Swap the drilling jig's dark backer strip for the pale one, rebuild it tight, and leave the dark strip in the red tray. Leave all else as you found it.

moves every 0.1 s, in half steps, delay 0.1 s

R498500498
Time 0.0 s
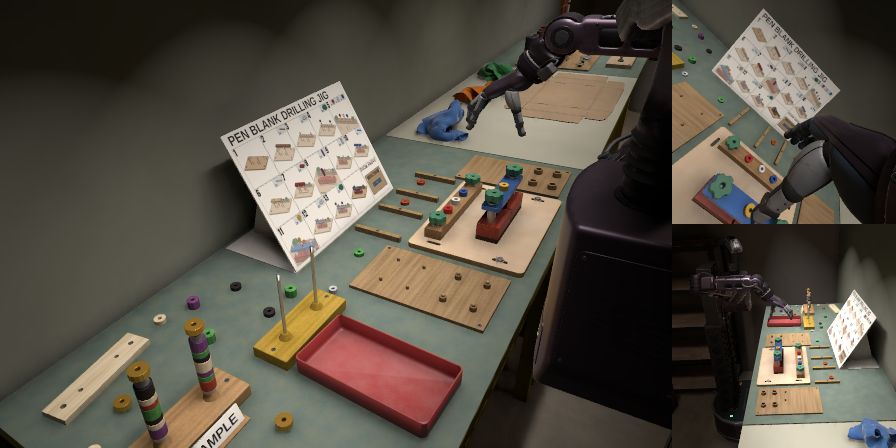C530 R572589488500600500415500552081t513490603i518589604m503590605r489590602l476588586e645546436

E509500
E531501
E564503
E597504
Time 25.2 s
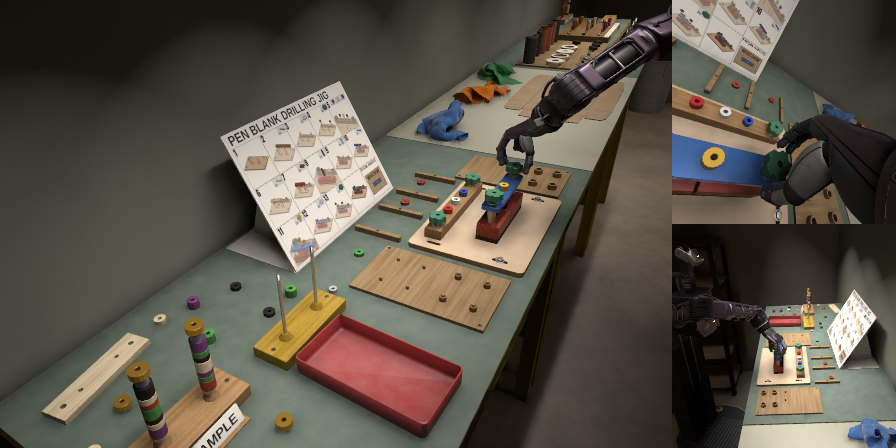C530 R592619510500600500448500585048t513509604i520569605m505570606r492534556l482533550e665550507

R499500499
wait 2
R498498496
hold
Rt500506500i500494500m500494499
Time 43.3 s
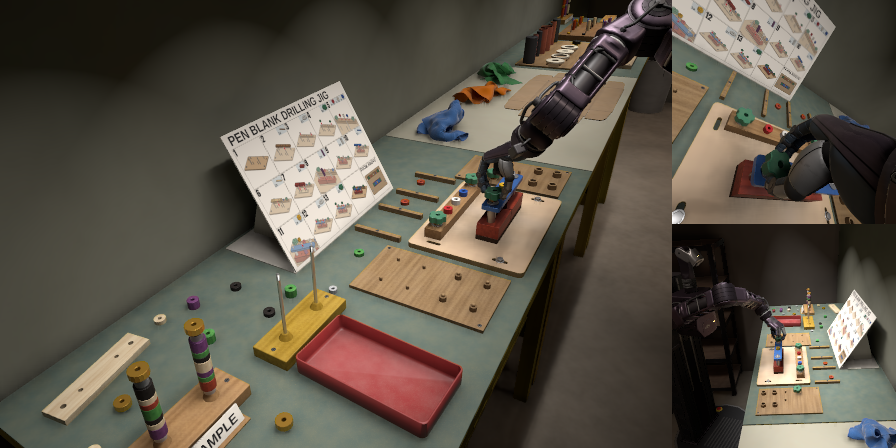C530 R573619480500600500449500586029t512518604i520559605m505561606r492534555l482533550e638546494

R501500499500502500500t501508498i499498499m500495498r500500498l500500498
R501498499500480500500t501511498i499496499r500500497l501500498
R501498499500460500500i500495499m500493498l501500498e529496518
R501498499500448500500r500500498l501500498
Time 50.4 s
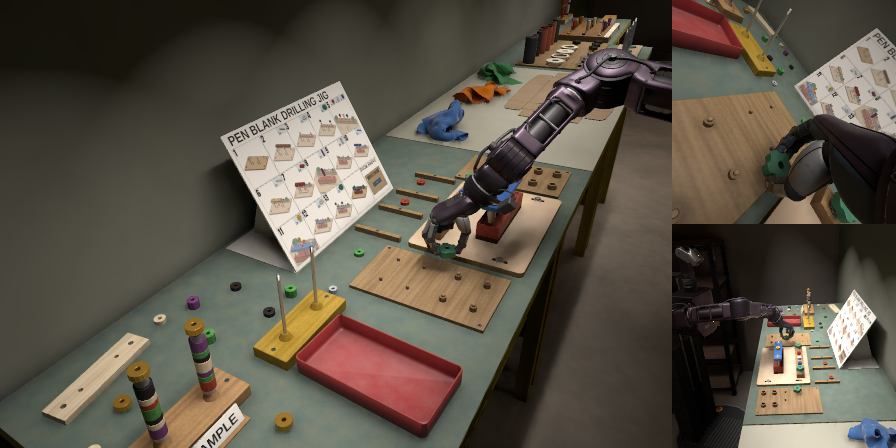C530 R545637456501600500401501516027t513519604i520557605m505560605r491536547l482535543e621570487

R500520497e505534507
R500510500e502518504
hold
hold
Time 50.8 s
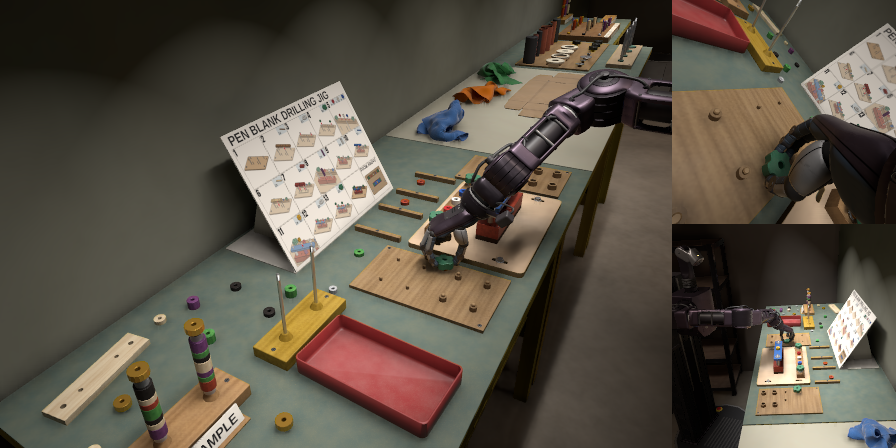C530 R544643455500600500401500514027t513519604i520557605m505560605r491536547l482535543e621578488

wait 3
R501500499
hold
hold
Rt500505499i500498500m500496499
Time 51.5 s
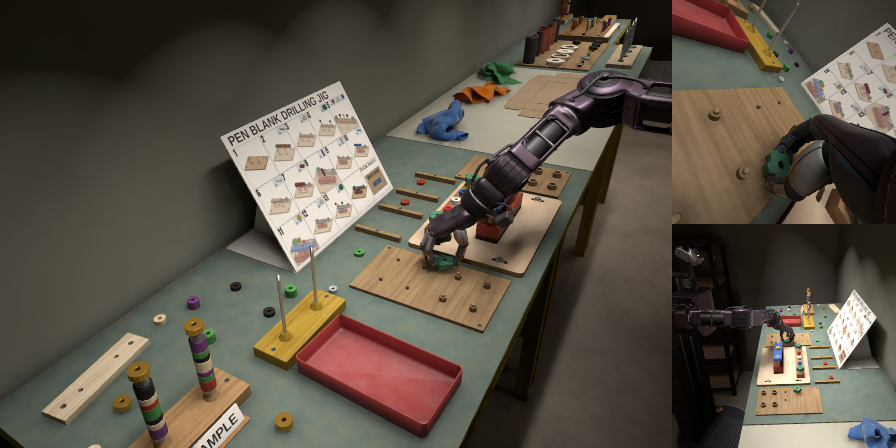C530 R545643455500600500401500514027t513519604i520557605m505560605r491536547l482535543e621578488

R501498499t500499500i500499500m500499500e501512501
R501492499t500498500i500502500m500502500e507510507
R503484500t500496500i500505500m500504500e505506507
R504468504t500491500i500512500m500511500r500500501l500500501e509490511
R512454511500504500500t500491500i500511500r500498505l500498504
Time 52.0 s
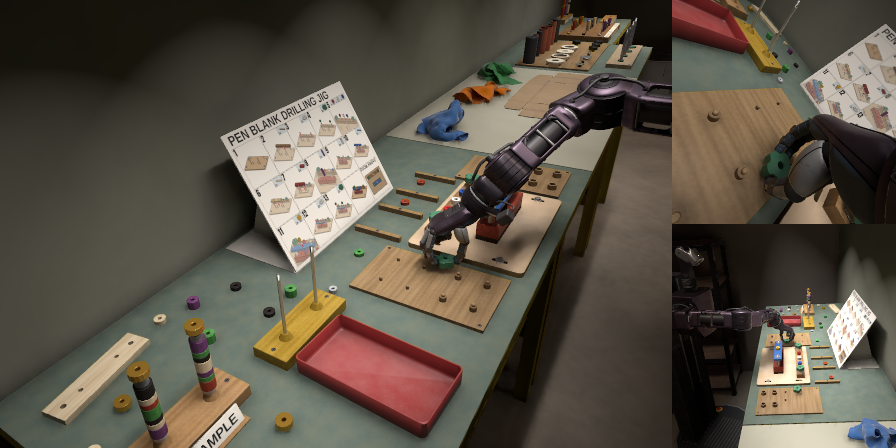C530 R545642455500600500401500514032t513516604i520559605m505562606r491536547l482535543e622579489

R527440527500508500500t500494500i500508500r500499504l500499503
R542438540501514499500r500498504l501498505
R554434554500518500500r500500504
R561436561500520500500r500500504l501499503e566450543
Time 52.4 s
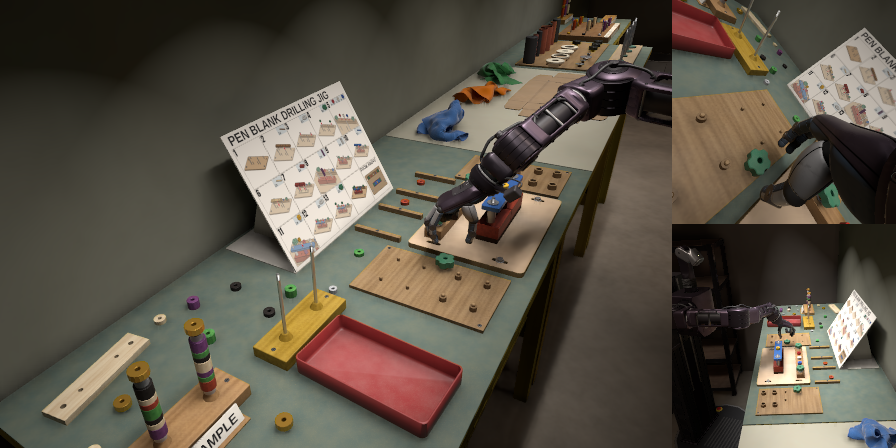C530 R549631460500600500402500519050t513508604i520570605m505571606r492534551l482534546e627573494

R564442566500520500500
R567448569501522499500l500500501
R570454571501524499500e578460533
R572464573501524499500e582458528
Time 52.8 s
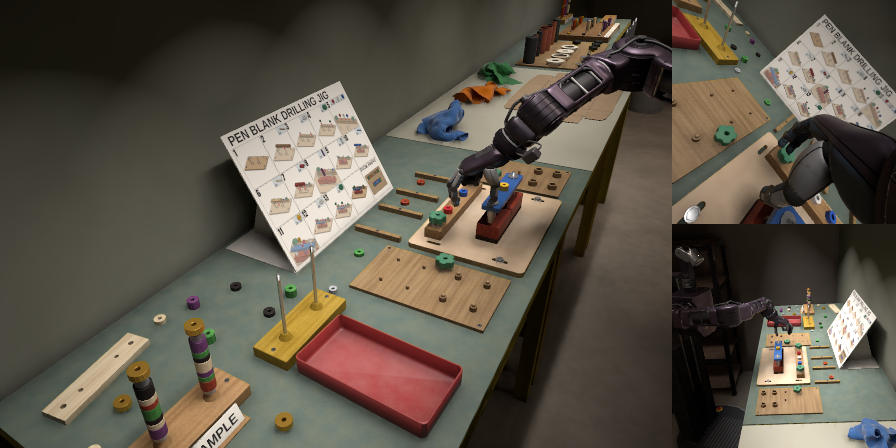C530 R560620472499600500405499531051t513507604i520570605m505571606r492534555l482532549e641564503

R573478574500524500500
R570496571499524499500
R557522559500520497500
R540544542501514499500
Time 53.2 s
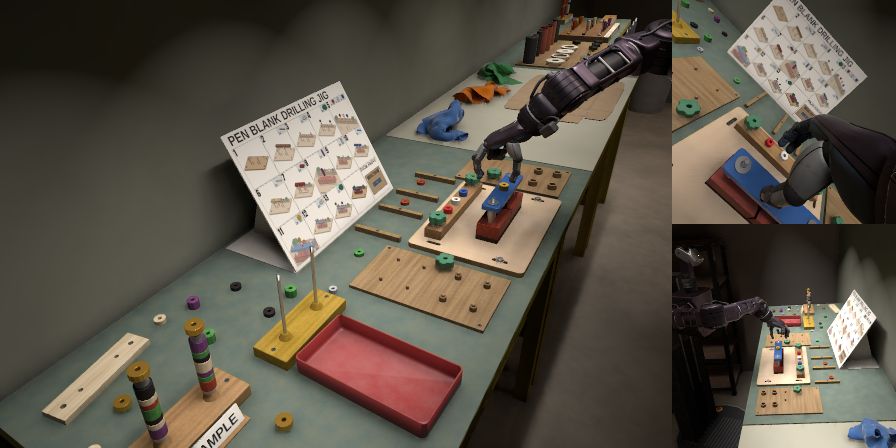C530 R577614489499600500413499549051t513507604i520570605m505571606r492534555l482533550e658560508

R519550520
R507546507
R501534499
R500524497
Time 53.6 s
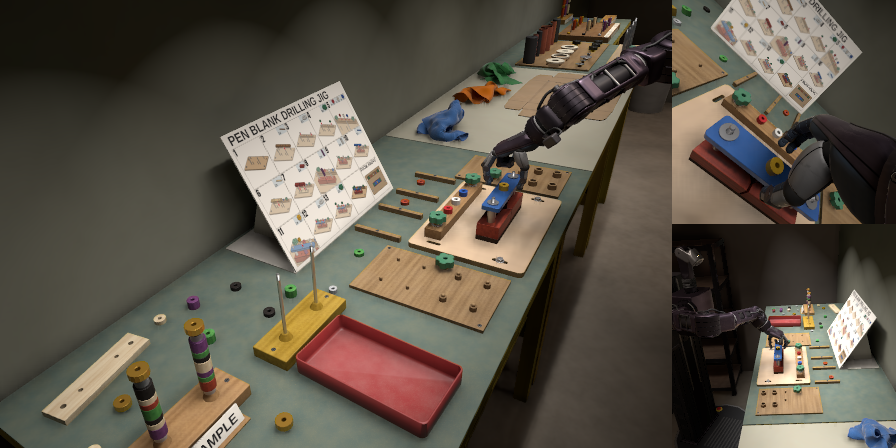C530 R582623495500600500416500554051t513507604i520570605m505571606r492534555l482533550e663566511

hold
hold
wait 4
R498498496
hold
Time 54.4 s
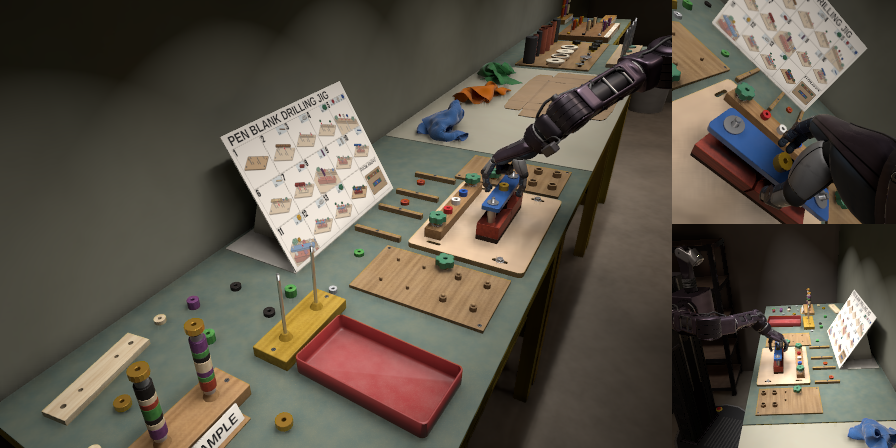C530 R582626495500600500416500554051t513507604i520570605m505571606r492534555l482533550e663568511

hold
hold
Rt500512500i499488500m500488500
hold
Rt500508500i500493500m500492500
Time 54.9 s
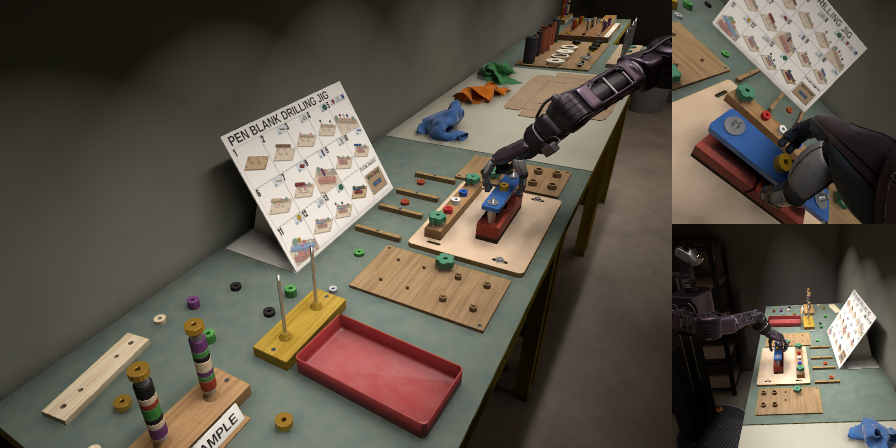C530 R582626495500600500416500554046t513510605i520568605m505569606r492534555l482533550e663568511

Rt500504499i500499499m500499498
Rt501513498i499495499m500496498r500500498l500501498
Rt502521495i499491498m500492497l501500498
R500494497i499490498m500491497r500500498l501500498e497490497
